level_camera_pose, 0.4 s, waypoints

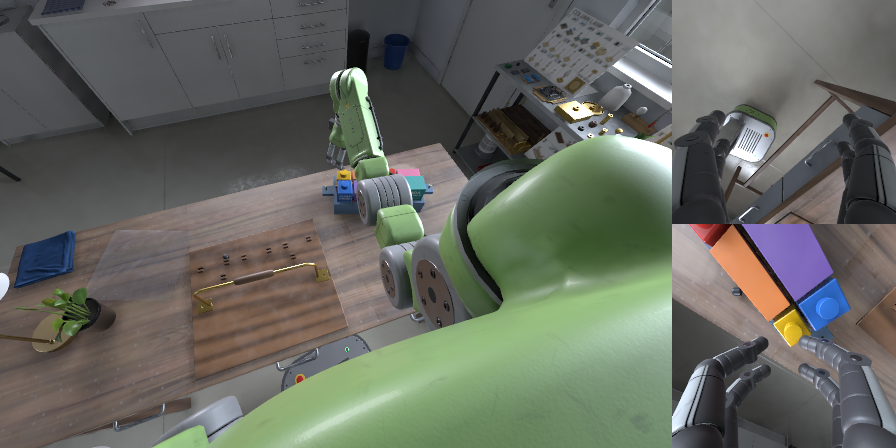R 25 624 612, -4 100 4, -56 1 -83, 33, tips 18 -24 146, 18 24 146, -18 25 146, -18 -24 146. L -528 662 -334, 1 100 1, -84 0 55, 126, tips 18 74 147, 18 -74 147, -18 -74 147, -18 74 147. Base. Head -30 60. Camera 782, 1 86 50, 100 -1 0
R506656403496600504444501417033t500500500i500500500m500500500r500500500 L368665167501600501416500555126t500500500i500500500m500500500r500500500 B500500500 E500500

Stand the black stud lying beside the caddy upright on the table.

R509658405496600503444500417033t500499500i500501499 L370664169500600500416500555126 B509469500
